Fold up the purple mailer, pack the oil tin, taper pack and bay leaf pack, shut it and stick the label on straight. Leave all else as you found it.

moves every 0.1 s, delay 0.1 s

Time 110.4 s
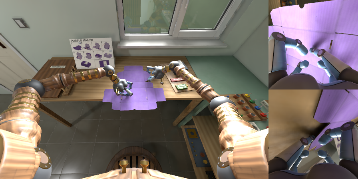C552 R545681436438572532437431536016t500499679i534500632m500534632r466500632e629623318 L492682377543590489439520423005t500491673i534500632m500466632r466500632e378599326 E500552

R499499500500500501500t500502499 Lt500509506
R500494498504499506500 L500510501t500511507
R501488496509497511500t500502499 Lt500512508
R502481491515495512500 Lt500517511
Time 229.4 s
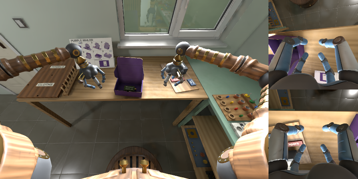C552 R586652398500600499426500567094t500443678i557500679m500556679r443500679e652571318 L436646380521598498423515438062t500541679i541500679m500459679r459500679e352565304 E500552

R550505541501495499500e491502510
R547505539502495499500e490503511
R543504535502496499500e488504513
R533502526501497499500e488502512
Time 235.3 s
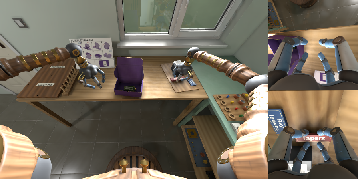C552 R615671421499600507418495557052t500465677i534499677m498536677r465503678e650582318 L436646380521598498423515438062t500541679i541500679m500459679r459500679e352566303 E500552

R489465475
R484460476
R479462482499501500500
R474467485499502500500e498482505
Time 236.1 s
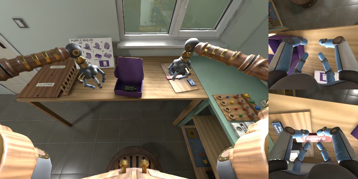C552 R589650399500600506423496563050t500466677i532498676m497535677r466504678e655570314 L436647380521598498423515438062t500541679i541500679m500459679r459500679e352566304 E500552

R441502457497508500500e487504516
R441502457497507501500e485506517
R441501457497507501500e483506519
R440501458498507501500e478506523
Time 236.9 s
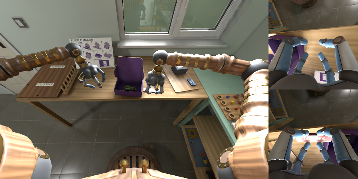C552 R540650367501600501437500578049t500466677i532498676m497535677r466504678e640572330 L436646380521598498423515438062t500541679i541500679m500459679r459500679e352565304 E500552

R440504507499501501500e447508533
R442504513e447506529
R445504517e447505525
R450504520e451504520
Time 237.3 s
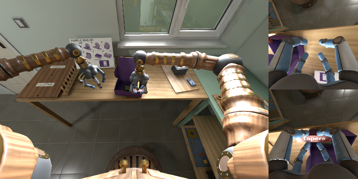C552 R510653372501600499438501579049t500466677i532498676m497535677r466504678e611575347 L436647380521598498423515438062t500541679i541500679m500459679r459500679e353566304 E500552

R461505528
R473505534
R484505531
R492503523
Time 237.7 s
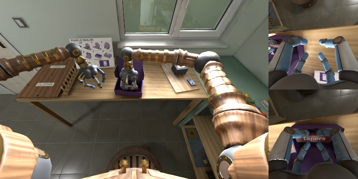C552 R496656385501600498438502579049t500467677i532498676m497535677r466504678e595577352 L437646380521598498423515438062t500541679i541500679m500459679r459500679e353565304 E500552

R497501513
hold
hold
hold
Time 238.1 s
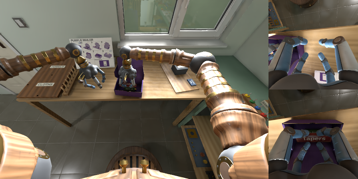C552 R495656388500600499438501579049t500467677i532498676m497535677r466504678e593578353 L437646380521598498423515438062t500541679i541500679m500459679r459500679e353565304 E500552

hold
hold
R502499499
R503499499
hold
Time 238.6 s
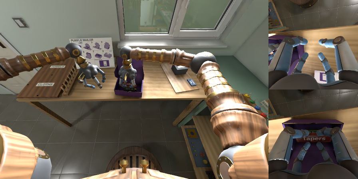C552 R496656389500600500438500579049t500467677i532497676m497535677r466504678e593578352 L437646380521598498423515438062t500541679i541500679m500459679r459500679e353566304 E500552

hold
hold
R503503507e496499501
R504509515
R504517515
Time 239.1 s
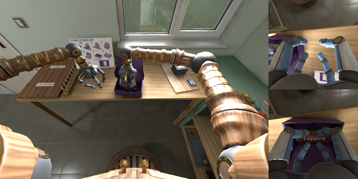C552 R496658391500600500438500579049t500467677i532497676m497535677r466504678e593578353 L437646380521598498423515438062t500541679i541500679m500459679r459500679e353566304 E500552

R503523510
R502526505
R501527501e494515499
R501522499e496510499
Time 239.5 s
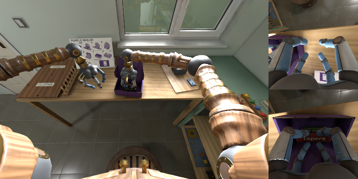C552 R497668395500600499438501579049t500467677i532497676m497535677r466504678e591584352 L437647380521598498423515438062t500541679i541500679m500459679r459500679e353566303 E500552

R501516499
R501508499
hold
hold
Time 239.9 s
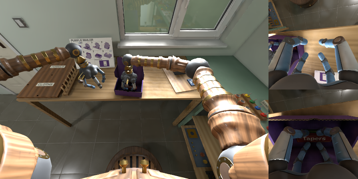C552 R497674396500600500438500579049t500467677i532497676m497535677r466505677e590586352 L437646380521598498423515438062t500541679i541500679m500459679r459500679e353565304 E500552

Rt500505498r510496496
Rt500501500i498503500m503498499r505496498
Rt500494501i507503502m503504501r496496500
Rt500489502i512503503m503509502r490496502
Rt500489502i513503503m503510502r489496502
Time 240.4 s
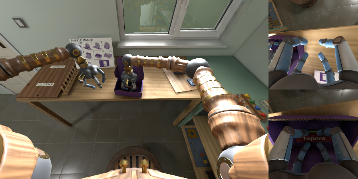C552 R497674396500600500438500579058t500461678i537499678m499538678r463503678e590586352 L437646380521598498423515438062t500541679i541500679m500459679r459500679e353566304 E500552

Rt500494501m502509502r490496502
Ri504501500m501503500r495498500
Ri501500500r499499500
hold
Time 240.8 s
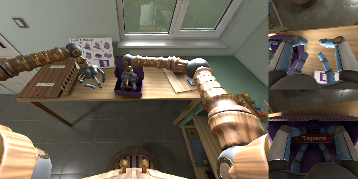C552 R497674395500600500438500579071t500455679i545500679m500545678r455500679e590586352 L437646380521598498423515438062t500541679i541500679m500459679r459500679e353565304 E500552

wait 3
R501489498
R501479498
R502470496
R502467492e504482502
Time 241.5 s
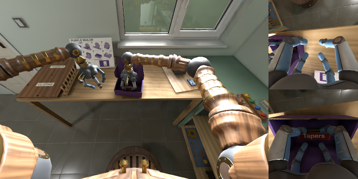C552 R497666395500600500438500579071t500455679i545500679m500545678r455500679e592583352 L437646380521598498423515438062t500541679i541500679m500459679r459500679e353565303 E500552

R504472480
R507479469
R511482460
R516483457e523493494
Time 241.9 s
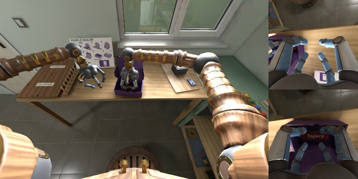C552 R499657385500600501438500579071t500455679i545500679m500545678r455500679e597578352 L437646380521598498423515438062t500541679i541500679m500459679r459500679e353565303 E500552

R527486463e530492491
R539490472e539495486
R553492478e549497479
R564492480e558496471
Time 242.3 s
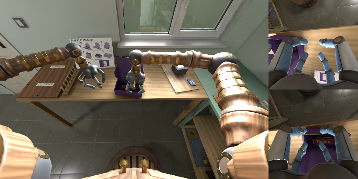C552 R516651370500600501438499579071t500455679i545500679m500545678r455500679e618574344 L437646380521598498423515438062t500541679i541500679m500459679r459500679e353566304 E500552

R568492482499501500500e560495465
R568494487499503500500e555496462
R566497499499508499500e547496463
R563500511499513499500e539499465
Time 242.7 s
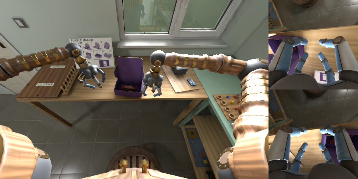C552 R545648365499600501443499582071t500455679i545500679m500545678r455500679e643572328 L436646380521598498423515438062t500541679i541500679m500459679r459500679e352565304 E500552

R561502521499516499500e531501469
R559504527499518499500e524501474
R558504529499519500500e520500477
R558504529500520500500
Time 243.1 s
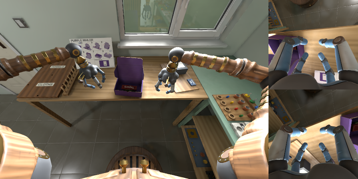C552 R571650376499600499467501594071t500455679i545500679m500545678r455500679e655572314 L436646380521598498423515438062t500541679i541500679m500459679r459500679e352566304 E500552

R558503528501520499500
R557503528501519499500e509502487
R557504529501519499500e506500491
R558504529501519499500e504500494
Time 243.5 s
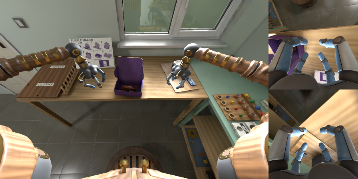C552 R597652390499600499497501600071t500455679i545500679m500545678r455500679e660573307 L436646380521598498423515438062t500541679i541500679m500459679r459500679e352566304 E500552

R557504528501519499500
R557503528501519499500
R557503529501519499500e496502506
R557503528501519499500e494500509
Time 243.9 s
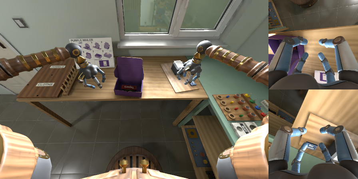C552 R623654403499600499526501597071t500455679i545500679m500545678r455500679e661574306 L436646380521598498423515438062t500541679i541500679m500459679r459500679e352566304 E500552

R554503527501519499500e491501514
R549503525501517498500
R537502519501512498500
R523501512501508499500
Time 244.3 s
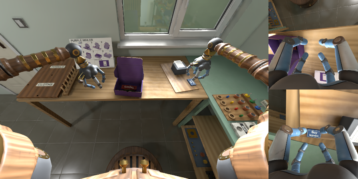C552 R644656414499600499549502587071t500455679i545500679m500545678r455500679e657575310 L436646380521598498423515438062t500541679i541500679m500459679r459500679e352566304 E500552

R510500505
R502499501501501498500
hold
hold
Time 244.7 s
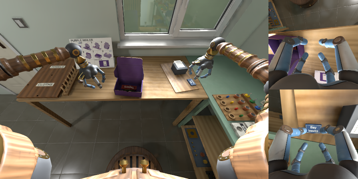C552 R647656415500600500552500585071t500455679i545500679m500545678r455500679e657575311 L436646380521598498423515438062t500541679i541500679m500459679r459500679e352566304 E500552

hold
hold
R498498499
hold
hold
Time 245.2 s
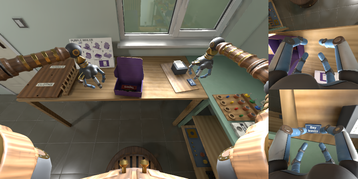C552 R647656415500600500552500585071t500455679i545500679m500545678r455500679e657575311 L436646380521598498423515438062t500541679i541500679m500459679r459500679e352566304 E500552

R499499499
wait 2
R499508498500501500500t500495500i505500500m500505501r495500500
R499517498500502500500t500489500i511500500m500511501r489500500
R500525499500503500500t500485500i515500500m500516500r484500500e494512505
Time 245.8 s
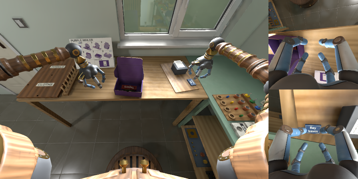C552 R647659415500600500553500585076t500452679i548500679m500547679r452500679e656578312 L436646380521598498423515438062t500541679i541500679m500459679r459500679e352566304 E500552

R500529499i512500500
R499529498501501500500t500494500
R499526498
R500521499
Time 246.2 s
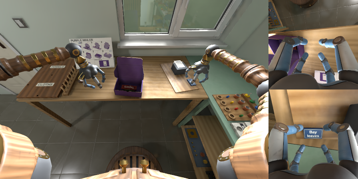C552 R647671415500600500556500583103t500439679i561500679m500561679r439500679e655584312 L436646380521598498423515438062t500541679i541500679m500459679r459500679e352566304 E500552

R499517499
R500509499
hold
hold
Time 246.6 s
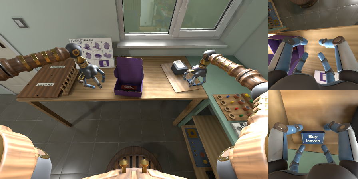C552 R647678415500600500555500583104t500438679i561500679m500562679r438500679e654587312 L436646380521598498423515438062t500541679i541500679m500459679r459500679e352566304 E500552

R499499498
Rt500503500i497500500m500497500r503500500
R500499499t500506500i494500500m500495500r505500500
Rr505500500
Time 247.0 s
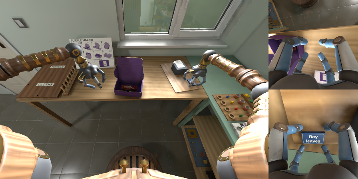C552 R647678415500600500555500583101t500440679i560500679m500561679r439500679e654588312 L436646380521598498423515438062t500541679i541500679m500459679r459500679e352566304 E500552

Rt500506500i494500500m500495500r506500500
Rt500506500i494500500m500495500r506500500
Rt500506500i494500500m500495500r506500500
Rt500506500i494500500m500495500r506500500
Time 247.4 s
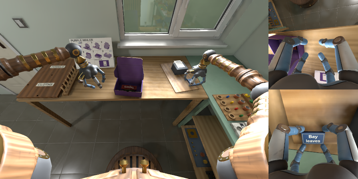C552 R647678415500600500555500583087t500448679i553500679m500554679r446500679e654588312 L436646380521598498423515438062t500541679i541500679m500459679r459500679e352566304 E500552

Rt500506500i494500500m500495500r506500500
Rt500506500i494500500m500495500r506500500
Rt500500499i494500499m500499500r500500499
Rt500504498i495500498m500496499r506499498
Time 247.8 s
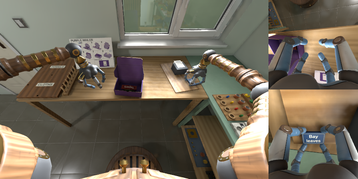C552 R647678415500600500555500583077t500453680i547500680m500550679r451501680e654587312 L436646380521598498423515438062t500541679i541500679m500459679r459500679e352566304 E500552

Rt500508497i491501496m500490497r511499496
Rt500511497i488501496m501486496r516499496
Ri489502497r514498496
Ri490503497m503490497r512495496
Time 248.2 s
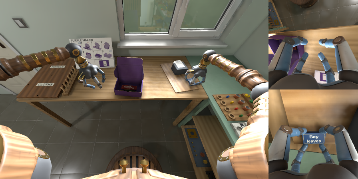C552 R647678415500600500555500583071t500456678i543498678m498547678r454504678e654587312 L436646380521598498423515438062t500541679i541500679m500459679r459500679e352566304 E500552

R500499499i491505497r511493497
Rm504490497
R500499499
Ri491505497r511492496
hold
R500499499i491506497m505491497r511491496
hold
Ri491507497m506491497r511490496
hold
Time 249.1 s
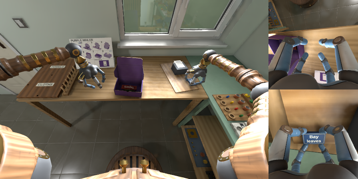C552 R647678415500600500555500583071t500456678i543498678m498546678r454502678e654588312 L436646380521598498423515438062t500541679i541500679m500459679r459500679e352566304 E500552

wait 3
Ri491508497m507491497
R500499498
Re497498505
R500499499
Ri491508497m508491497r511490497
R499497499
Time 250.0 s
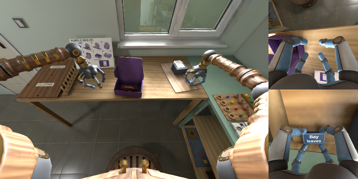C552 R647678415500600500555500583071t500456678i543499678m498546678r454502678e654587312 L436646380521598498423515438062t500541679i541500679m500459679r459500679e352566304 E500552

R499488499
R499477499m509491497
R498464498
R495454498e503476502
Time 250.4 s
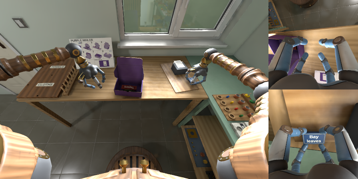C552 R647671415500600500555500583071t500456678i543499678m498546678r454502678e656583311 L436646380521598498423515438062t500541679i541500679m500459679r459500679e352566304 E500552

R489453497e502474504
R481457495499498500500e500478504
R469468488499493500500e502484499
R457479481500488500500e503492498
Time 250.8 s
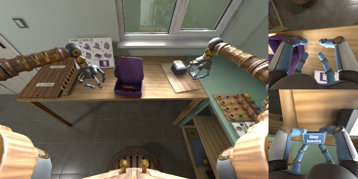C552 R641652414500600500553499585071t500456678i543499678m498546678r454502678e658572309 L436646380521598498423515438062t500541679i541500679m500459679r459500679e352566304 E500552

R446491473499483501500e503499496
R438498468499478501500e501499499
R434501466499476501500e499503501
R433501466499476501500e495504507
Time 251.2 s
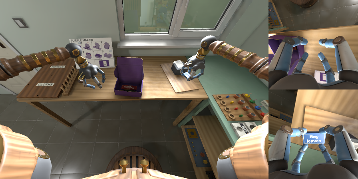C552 R616649401501600501527499596071t500456678i543499678m498546678r454502678e660571307 L436646380521598498423515438062t500541679i541500679m500459679r459500679e352566304 E500552

R432501466499476501500e493503510
R432501466499476501500e490503514
R433501466499476501500e486502519
R433502465499476501500e483504522
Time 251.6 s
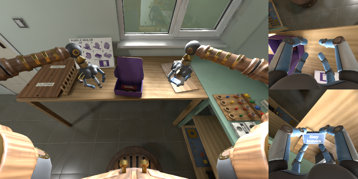C552 R587649387501600500491500600071t500456678i543499678m498546678r454502678e657571311 L436646380521598498423515438062t500541679i541500679m500459679r459500679e352566304 E500552

R433502465499477501500e478506526
R433501466499477501500e473506530
R433502468499477501500e469504533
R434502472500479501500e463506535
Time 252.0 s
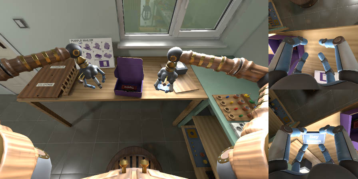C552 R557650372501600500456500590071t500456678i543499678m498546678r454502678e646573324 L436647380521598498423515438062t500541679i541500679m500459679r459500679e352566304 E500552

R434502483500484501500e455506538
R435503496499490501500e448506539
R438504507e445507536
R440504514500499501500e446506531
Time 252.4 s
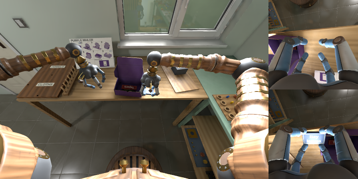C552 R528651367501600500438501579071t500456678i543499678m498546678r454502678e624574341 L436646380521598498423515438062t500541679i541500679m500459679r459500679e352566304 E500552

R443504516e447506526
R448504519e447505522
R460505528
R472505535
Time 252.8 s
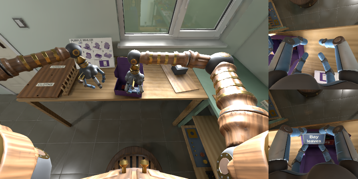C552 R503654375501600499438501578071t500456678i543499678m498546678r454502678e602576351 L436646380521598498423515438062t500541679i541500679m500459679r459500679e353565304 E500552

R483504533
R491504525
R497502513
hold
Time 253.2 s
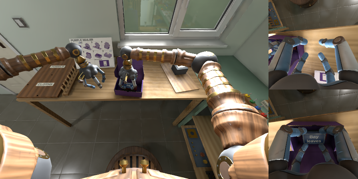C552 R496656388500600499438501578071t500456678i543499678m498546678r454502678e593578352 L437646380521598498423515438062t500541679i541500679m500459679r459500679e353565303 E500552

R502498500
hold
hold
hold
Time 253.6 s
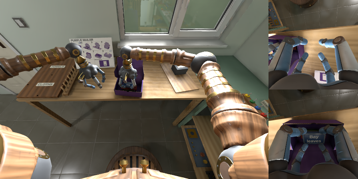C552 R496656388500600500438500579071t500456678i543499678m498546678r454502678e594578352 L436646380521598498423515438062t500541679i541500679m500459679r459500679e353565304 E500552

R502500500
R503500500
hold
hold
hold
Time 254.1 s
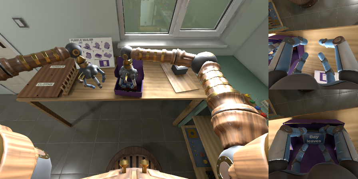C552 R496656389500600500438500579071t500456678i543499678m498546678r454502678e594578352 L437646380521598498423515438062t500541679i541500679m500459679r459500679e353565304 E500552

R502503506e496499501
R503507513
R503513514
R502518511
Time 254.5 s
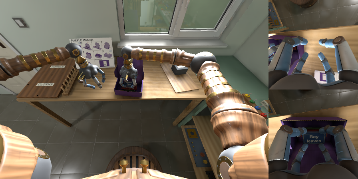C552 R497659393500600500438500579071t500456678i543499678m498546678r454502678e593578353 L437646380521598498423515438062t500541679i541500679m500459679r459500679e353565304 E500552

R501520507
R501521502
R501518499e494509500
R501514498
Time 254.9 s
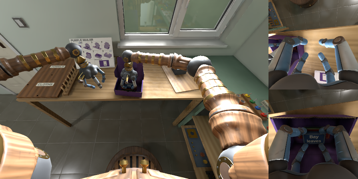C552 R497669395500600499438501578071t500456678i543499678m498546678r454502678e591584352 L437646380521598498423515438062t500541679i541500679m500459679r459500679e353565303 E500552

R501507499
hold
hold
Rt499506498i493504498m504493498r508496497
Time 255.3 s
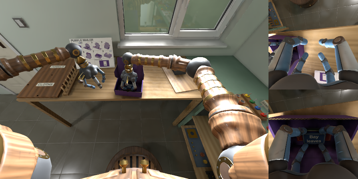C552 R497671395500600500438500579071t500456678i543498678m498546678r454502678e591585352 L437646380521598498423515438062t500541679i541500679m500459679r459500679e353566304 E500552

Rt500502499i498502499m502498499r503498499
Rt500499500i501500500m500501500r499500500
Rt500499500i501501500m500501500r499499500
Rt500498500i502501500m501502500r498499500
Rt500498500i503501500m501502500r498498500
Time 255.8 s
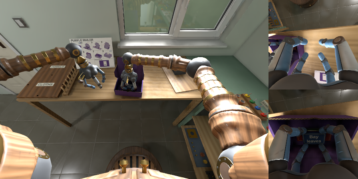C552 R497671395500600500438500579075t500454679i545497678m497548678r452504678e591585352 L437646380521598498423515438062t500541679i541500679m500459679r459500679e353566304 E500552

Rt500494500i507502500m501506500r495498500
Rt500493500i508502501m502507501r494497500
Ri506502501m502505501
Rt500498500m501501501r498498500
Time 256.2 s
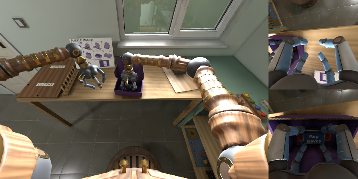C552 R497671395500600500438500579087t500447679i552499678m499554678r447501678e591585352 L437646380521598498423515438062t500541679i541500679m500459679r459500679e353566304 E500552

Rm500499500
Rt500501500
Rm500499500
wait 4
R501499498
hold
hold
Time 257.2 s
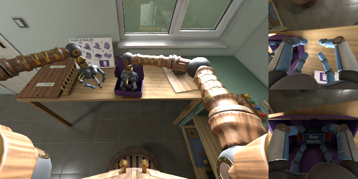C552 R497671395500600500438500579087t500447679i553500679m500553679r446500678e591585352 L437646380521598498423515438062t500541679i541500679m500459679r459500679e353566304 E500552

hold
R501488498
R501478497
R501473491
R503474482e506486501
